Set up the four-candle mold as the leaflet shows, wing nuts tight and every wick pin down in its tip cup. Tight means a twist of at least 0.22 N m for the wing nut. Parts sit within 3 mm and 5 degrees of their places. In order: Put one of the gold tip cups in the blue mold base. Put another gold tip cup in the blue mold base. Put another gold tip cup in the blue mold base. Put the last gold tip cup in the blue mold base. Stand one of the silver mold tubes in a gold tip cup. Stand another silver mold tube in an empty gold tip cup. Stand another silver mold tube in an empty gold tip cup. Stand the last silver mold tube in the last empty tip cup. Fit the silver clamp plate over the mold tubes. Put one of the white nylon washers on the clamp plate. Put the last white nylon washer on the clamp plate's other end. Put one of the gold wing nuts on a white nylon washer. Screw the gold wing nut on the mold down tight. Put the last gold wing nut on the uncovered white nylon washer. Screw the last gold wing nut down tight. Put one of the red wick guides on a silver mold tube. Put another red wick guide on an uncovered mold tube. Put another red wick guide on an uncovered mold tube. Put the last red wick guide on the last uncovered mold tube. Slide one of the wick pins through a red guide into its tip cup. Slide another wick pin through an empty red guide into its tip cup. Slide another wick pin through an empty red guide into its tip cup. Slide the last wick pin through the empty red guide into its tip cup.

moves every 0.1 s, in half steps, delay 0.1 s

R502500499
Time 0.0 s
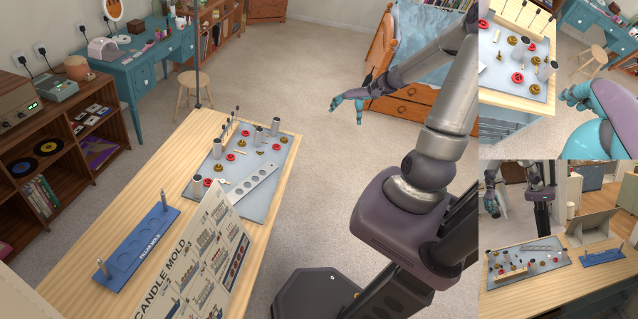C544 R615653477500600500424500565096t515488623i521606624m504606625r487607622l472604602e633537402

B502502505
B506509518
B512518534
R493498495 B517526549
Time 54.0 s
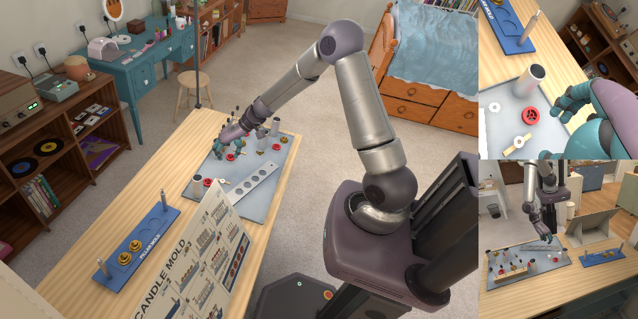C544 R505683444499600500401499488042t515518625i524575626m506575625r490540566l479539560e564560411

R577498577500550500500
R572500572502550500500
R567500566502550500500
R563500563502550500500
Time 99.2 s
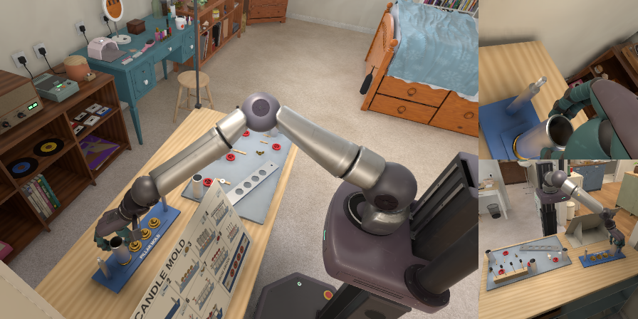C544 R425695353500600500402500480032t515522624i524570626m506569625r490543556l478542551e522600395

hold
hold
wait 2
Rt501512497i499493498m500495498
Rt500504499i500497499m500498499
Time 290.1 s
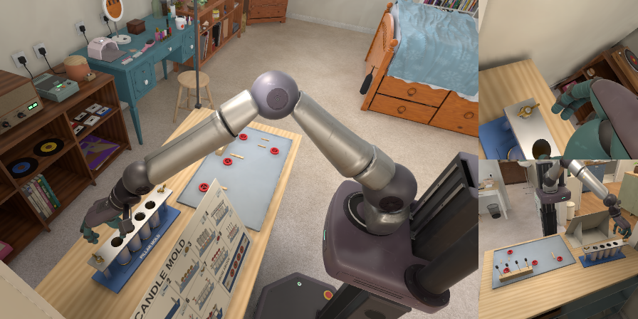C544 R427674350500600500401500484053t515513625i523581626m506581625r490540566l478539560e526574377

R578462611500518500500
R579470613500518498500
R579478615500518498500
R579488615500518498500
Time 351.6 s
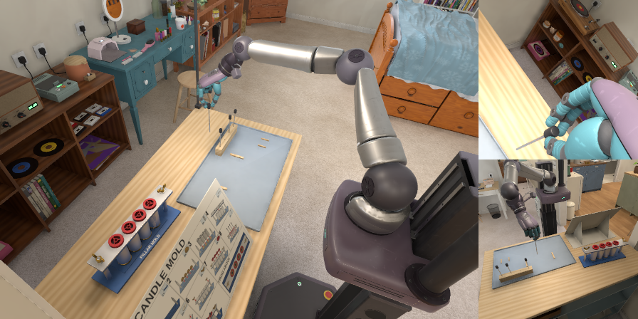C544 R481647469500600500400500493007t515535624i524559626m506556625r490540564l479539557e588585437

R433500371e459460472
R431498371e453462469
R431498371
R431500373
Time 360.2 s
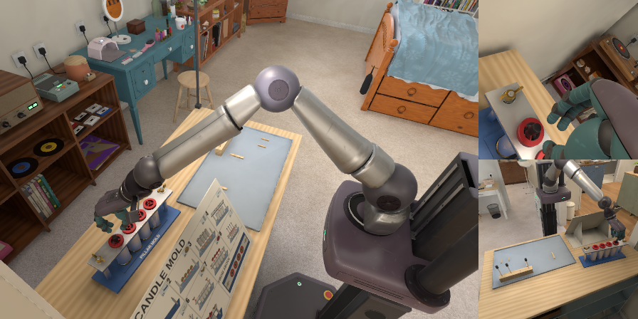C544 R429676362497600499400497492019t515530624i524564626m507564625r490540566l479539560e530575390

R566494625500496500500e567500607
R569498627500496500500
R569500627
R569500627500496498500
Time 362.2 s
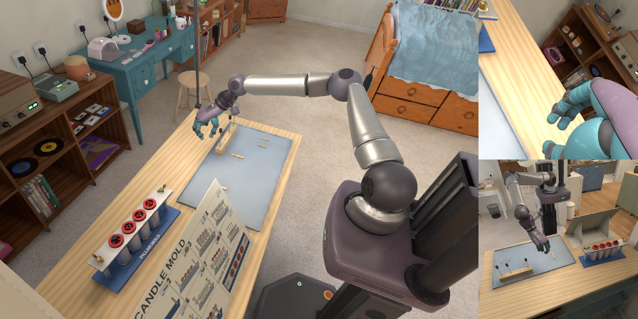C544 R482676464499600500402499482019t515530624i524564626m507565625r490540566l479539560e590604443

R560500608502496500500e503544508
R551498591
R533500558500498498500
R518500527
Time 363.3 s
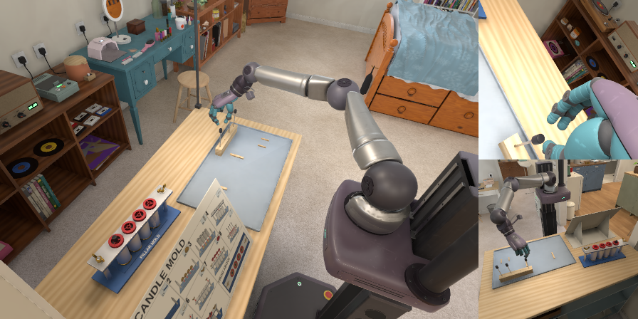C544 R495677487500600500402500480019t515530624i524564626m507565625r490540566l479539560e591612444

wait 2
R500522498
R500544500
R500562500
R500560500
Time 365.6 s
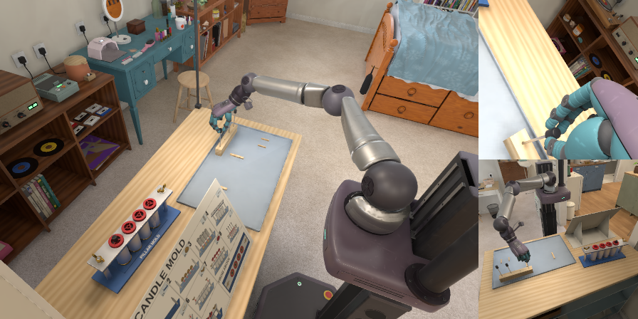C544 R494688488500600500402500480008t515535624i523557626m507559625r490540564l479539557e589618444

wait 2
R502466498
R501432496
R496398488
R488384474e505440495
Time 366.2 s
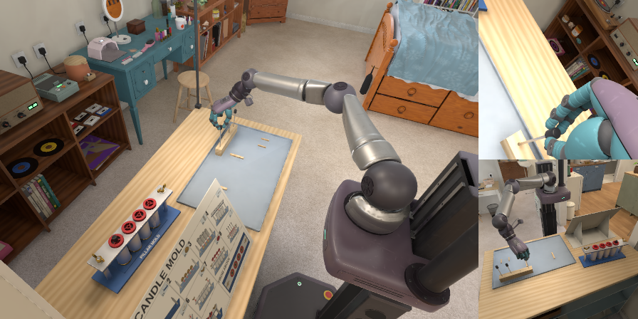C544 R494682488500600500402500480008t515535624i523557626m506559625r490541563l479539557e590615444

R472390448
R455402420
R444416400
R438424390
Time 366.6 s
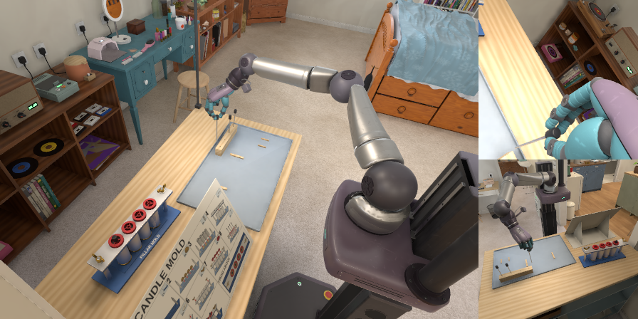C544 R489664479500600500402500480008t515535624i523557626m506559625r490541563l479539557e591604443

R438430388
R438430388e475442480
R438432388
R438432388
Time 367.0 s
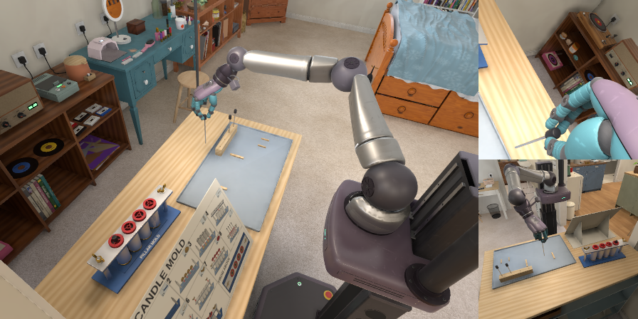C544 R478653461500600500402500480008t515535624i523557626m506559625r490541563l479539557e587593440

R438436386
R435442383
R432452379e448456466
R432460379e444464464
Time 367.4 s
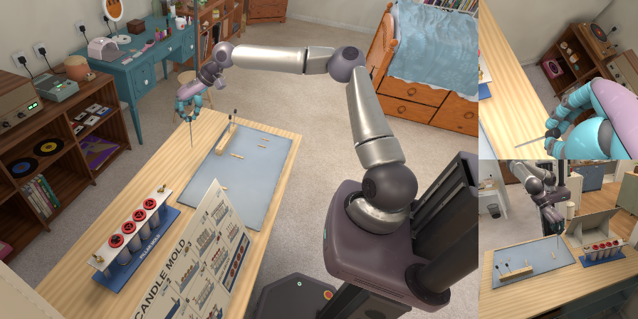C544 R467642443500600500402500480008t515535624i523557626m506559625r490541563l479539557e581583435

R430472377e437468461
R430480377e433472460
R430492375e428478457
R430502375e426484455
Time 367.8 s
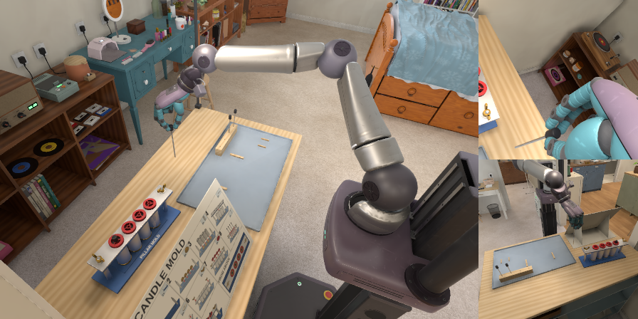C544 R455638423500600500402500480008t515535624i523557626m506559625r490541563l479539557e571577429

R432514375e422490452
R430520375e419494448
R432524377e419500446
R432526377e416506442
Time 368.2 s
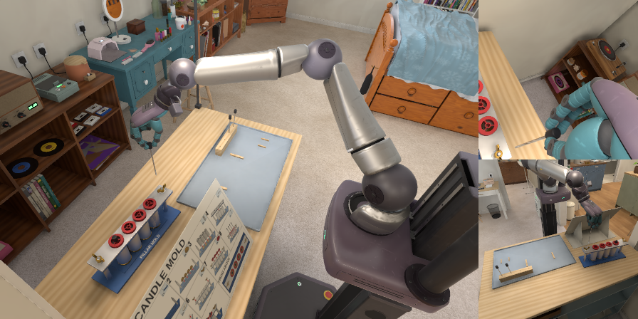C544 R442641399501600500402501480008t515535624i523557626m506559625r490541563l479539557e555575418

R432528379e415512438
R432528379e417516434
R438524392e425518437
R449520409e439520445
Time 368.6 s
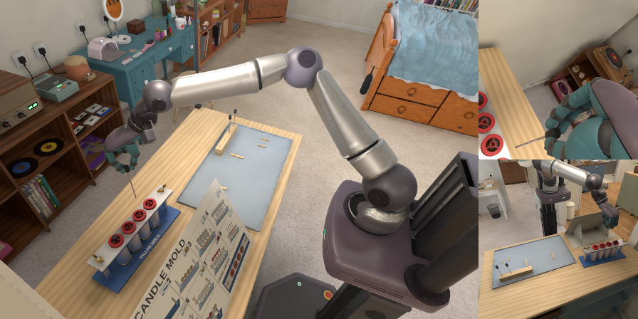C544 R431645382501600500402501480008t515535624i523557626m506559625r490541563l479539557e544576411

R469512442
hold
R499500492
hold
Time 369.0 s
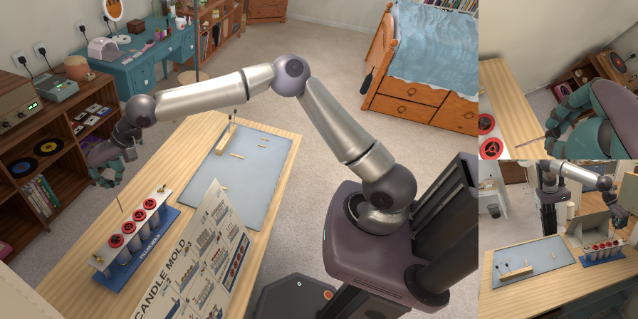C544 R426648372500600500402500480008t515535624i523557626m506559625r490541563l479539557e536578404

hold
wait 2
R505498503
hold
hold
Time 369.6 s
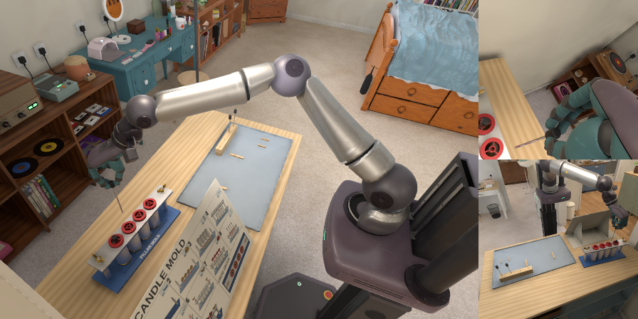C544 R426648372500600500402500480008t515535624i523557626m506559625r490541563l479539557e536578404

hold
hold
R514512484
R525524468
R530534459
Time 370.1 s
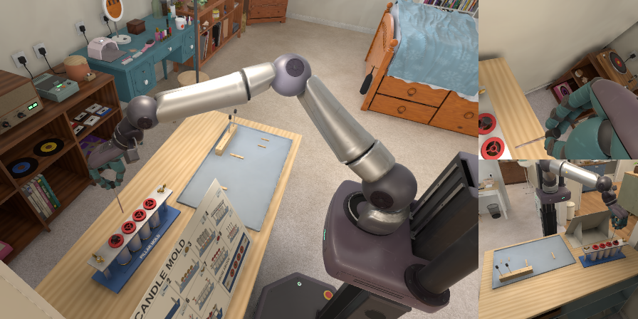C544 R427649371500600500402500480008t515535624i523557626m506559625r490541563l479539557e537578404

R527532463
R519528477
R510520488
R505516495
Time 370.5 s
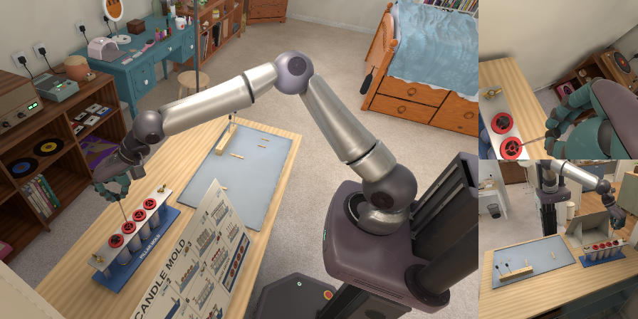C544 R430654366500600500402500480008t515535624i523557626m506559625r490541563l479539557e537576402

R504514499
hold
R502504502
hold
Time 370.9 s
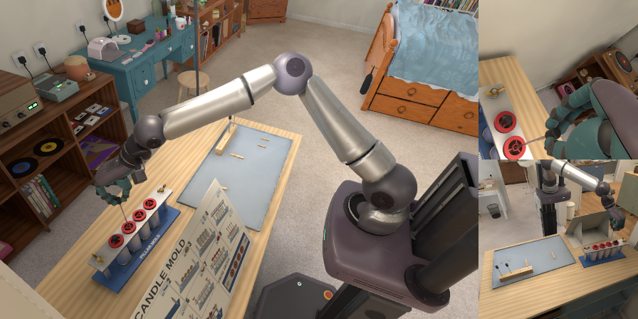C544 R430656366500600500402500480008t515535624i523557626m506559625r490541563l479539557e537576402

hold
hold
R504506499
R506516499500500502500
R506532499
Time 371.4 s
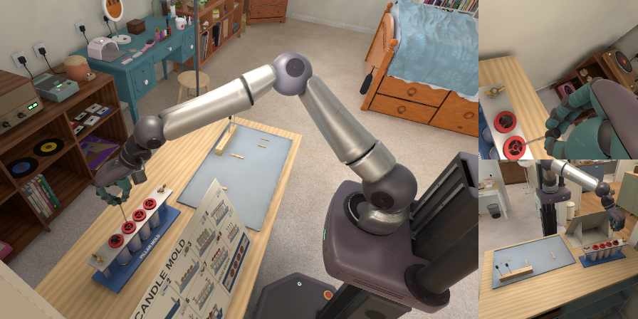C544 R430658365500600500402500480008t515535624i523557626m506559625r490541563l479539557e536576402

R506544499502500502500
R506554499
R506562499502500502500e483522497
R504566499e484526499
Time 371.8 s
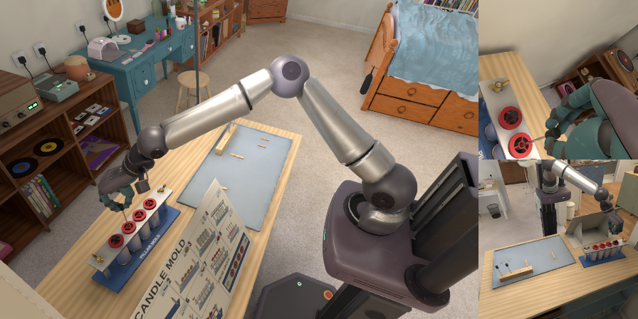C544 R431666365499600501402500480008t515535624i523557626m506559625r490541563l479539557e534579401

R504566499500500502500e481528497
R504562499500500502500e481528495
R504556499
R504548499
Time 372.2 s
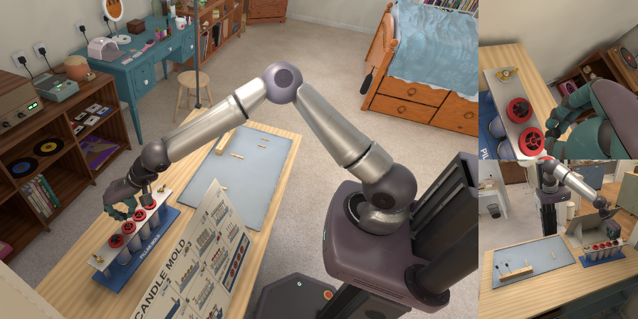C544 R431676365499600501402499480008t515535624i523557626m506559625r490541563l479539557e532582400

R502538502
R502530502
R502524502
R502518502
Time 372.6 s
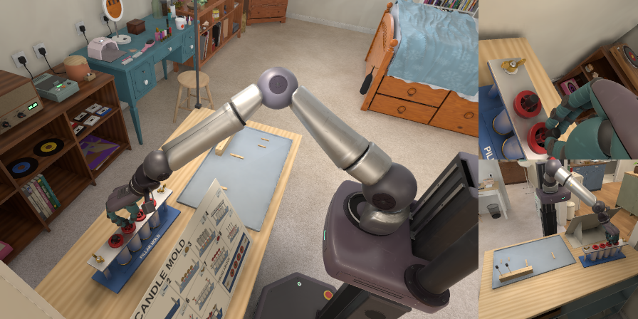C544 R431683365498600501402499480008t515535624i523557626m506559625r490541563l479539557e530585399

R502512500
R504508501
hold
hold
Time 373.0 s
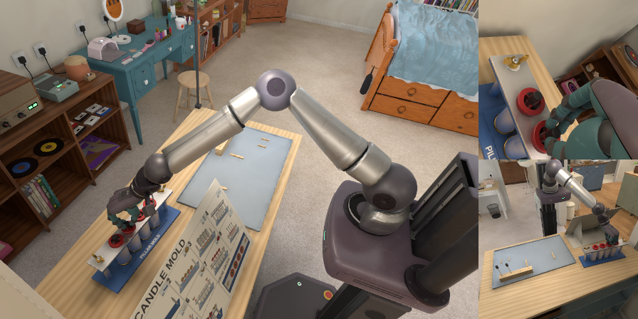C544 R431685365498600501402499480008t515535624i523557626m506559625r490541563l479539557e529586399

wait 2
Rt500501500
Rt500499500i500499500m500499500
Rt500498500i500502500m500502500
R502498500t500496500i500505500m500505500
Rt500496500
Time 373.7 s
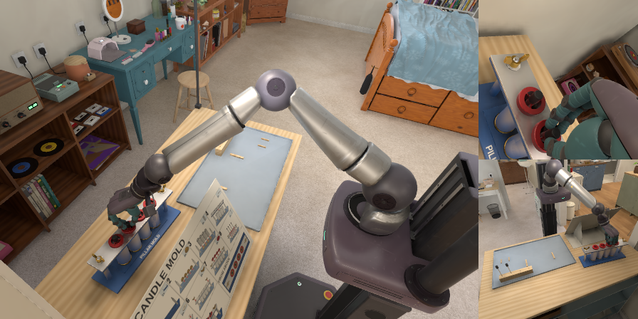C544 R431685365498600501402499480009t515533624i524557626m506559625r490541563l479539557e529586399

R502498500t500498500i500506500
Rr500500502l500500501
Ri500502500l500500502
Rt500499500
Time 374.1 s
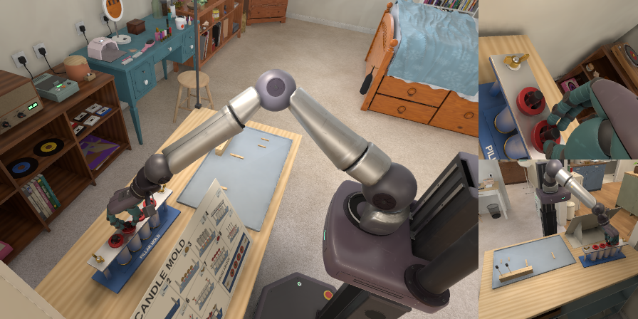C544 R431685365498600501402499480018t515530624i523564626m506564625r490541563l479539557e529586399

Rr500499501
hold
Rl501500501
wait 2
R504466501
R507438509500502500500
R523432543500506500500
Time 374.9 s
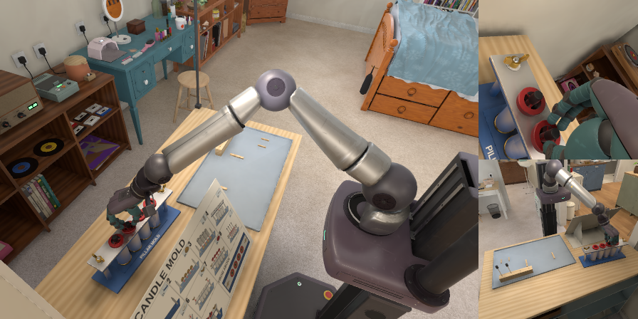C544 R431684365498600501402499480019t515530624i523564626m506564625r490540566l479539560e529586399

R543448582500510500500e554464548
R557472615500514500500
R565486627498514500500
R567494629498514500500
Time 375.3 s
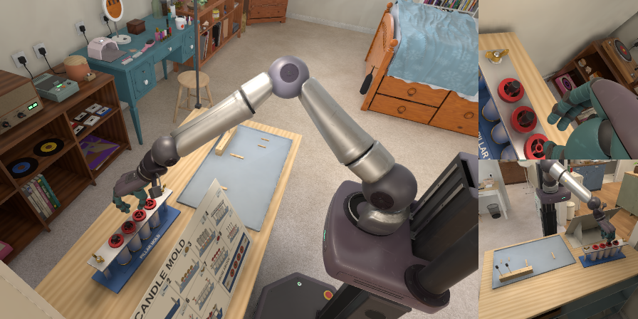C544 R437675379498600502401498486019t515530624i523564626m506564625r490540566l479539560e540578407

R567498629500512498500
R567500629500512498500e573504567
R567502629500512498500e575510567
R567502629500512500500e577516565
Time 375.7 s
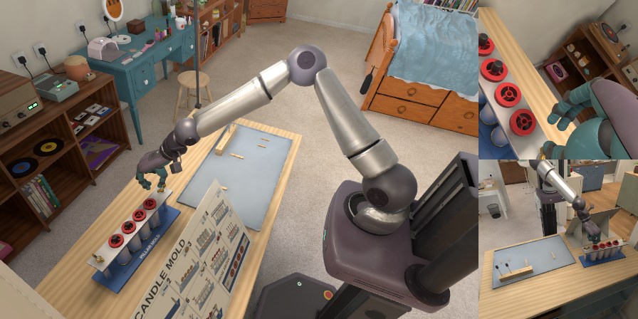C544 R447675397499600501400499492019t515530624i523564626m506564625r490540566l479539560e549576415

R567502629500514500500e578518561
R567500627500514500500
R567500629500514500500
R565500629500512500500
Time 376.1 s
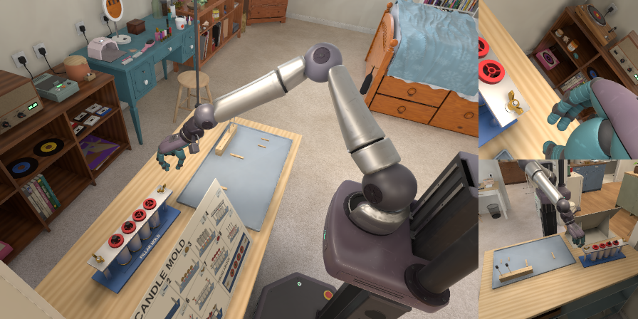C544 R459675422499600501400499501019t515530624i523564626m506564625r490540566l479539560e565580428

R565502629500512500500
R565500629500512498500
R567502629500514498500e571544541
R567500627500514500500e569546538
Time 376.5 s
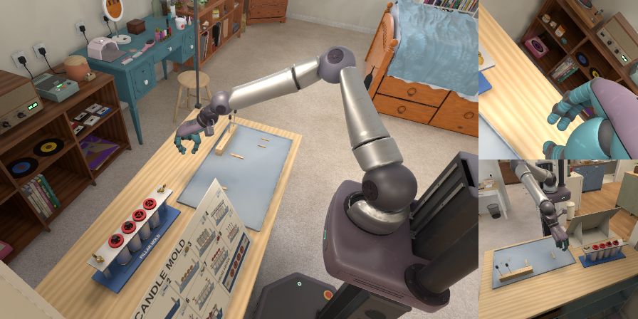C544 R468675441499600501400499507019t515530624i523564626m506564625r490540566l479539560e575583433

R567502627500514500500e564546532
R567500627500512500500
R567500627500512500500
R565500629500512500500
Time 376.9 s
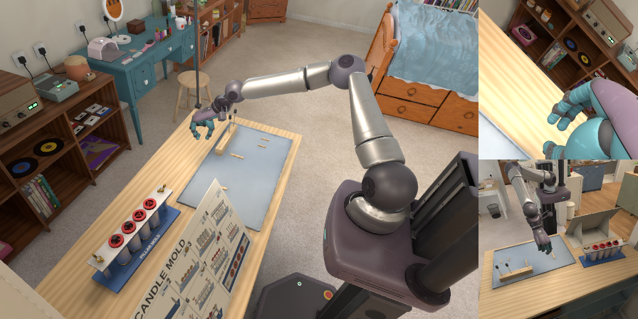C544 R479676462500600501401500515019t515530624i523564626m506564625r490540566l479539560e586591439

R565502629500514500500
R565500627500514500500
R567500627500512500500e520552513
R567500627500512500500e512558512
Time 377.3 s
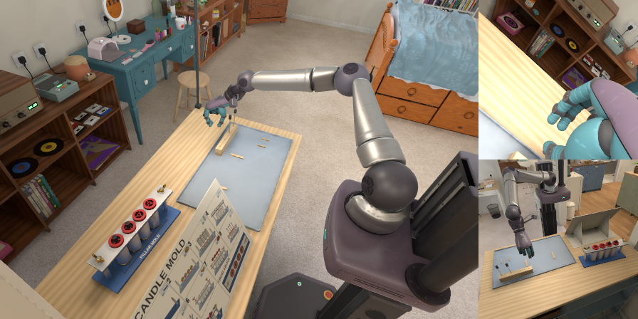C544 R489676484500600500402500522019t515530624i523564626m506564625r490540566l479539560e592598442

R566502623500512500500
R558500610500512500500
R549500592500510500500
R531498558
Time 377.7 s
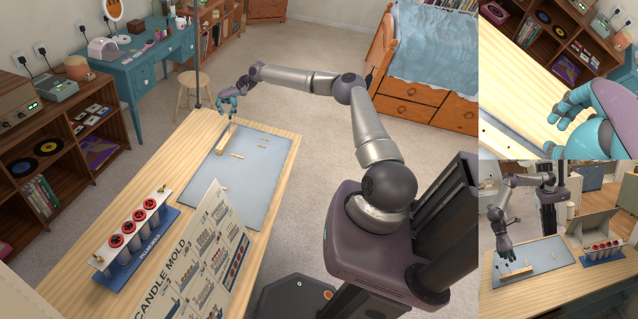C544 R501677507500600500404500529019t515530624i523564626m506564625r490540566l479539560e592609444

hold
R507498509
hold
hold
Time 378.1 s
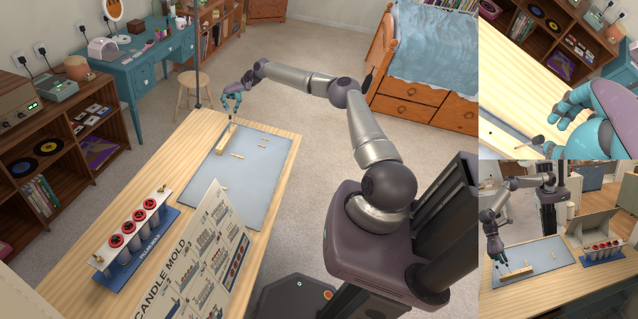C544 R504677513500600500405500531019t515530624i523564626m506564625r490540566l479539560e591610444

hold
R500522500
R500544502
R500560502
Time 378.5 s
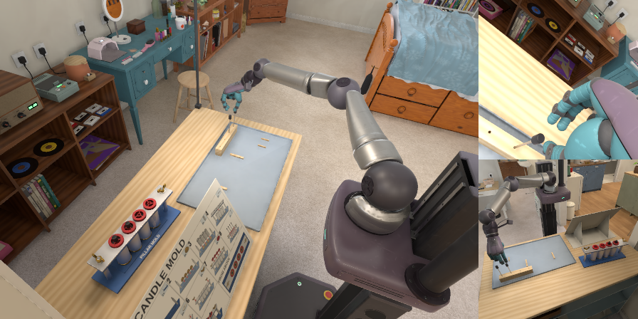C544 R504680513500600500405500531019t515530624i523564626m506564625r490540566l479539560e590612444

R500558500
R502540498
hold
hold
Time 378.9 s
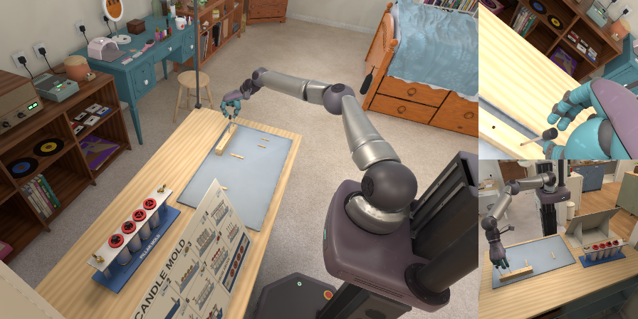C544 R504688514500600500405500531019t515530624i523564626m506564625r490540566l479539560e589617444

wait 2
R501498496
Rt500504501i500494500m500495500
hold
R502498498t500505500i500493499m500495500
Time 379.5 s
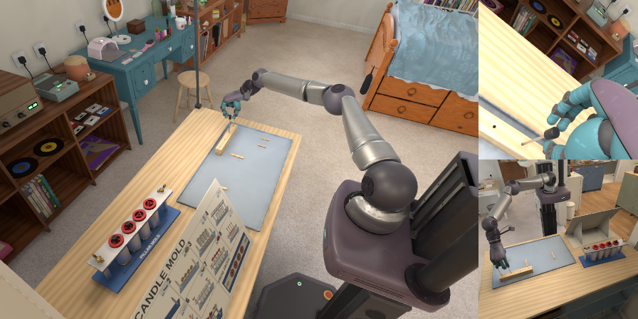C544 R504688514500600500405500531013t515532625i524560626m506560625r490540566l479539560e589617444

Rt500506500i500493500m500495500
Rt500506500i500494500m500495500
Rt500501500i500500499m500495500
Rt501505498i499496498m500499499
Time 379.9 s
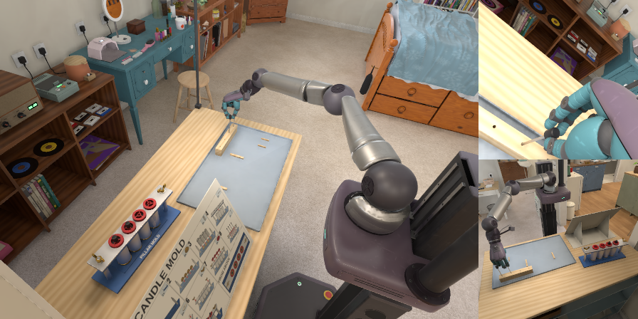C544 R504688514500600500405500531007t514534626i524556627m507556626r490540566l479539560e589617444

Rr500501499l500500499
Rr500501498l500500498
hold
Rr500500498l500500498
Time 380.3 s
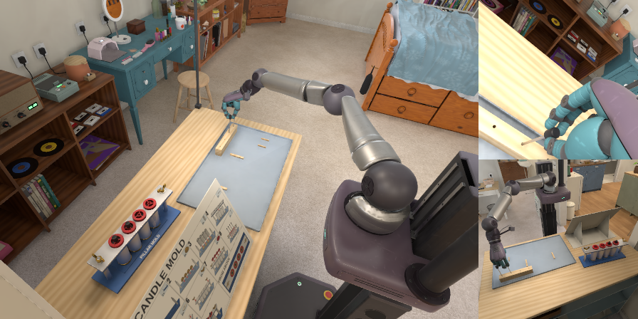C544 R504688514500600500405500531007t515534625i524556626m507557625r490541563l479539557e589617444

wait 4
R501496494
hold
hold
hold
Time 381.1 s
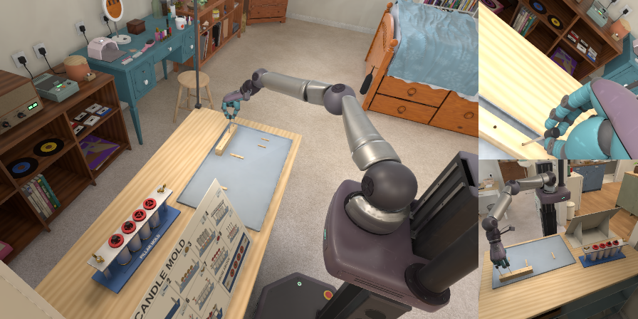C544 R504688513500600500405500531007t515534625i524556626m507557625r490540563l479539557e590617444

hold
R500468498
R499436496e504470499
R496404486e512446496
R487392472500496500500e511440494
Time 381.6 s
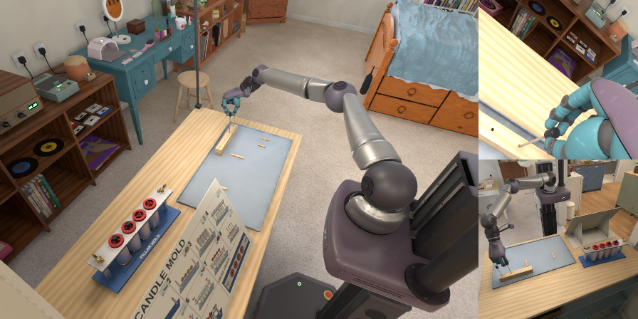C544 R503680513500600500405500531007t515534625i524556626m507557625r490540563l479539557e591612444

R471408442500494500500e513434492
R454434412500492500500e511436490
R442458390500490500500e506440489
R436470378500490500500e498444488
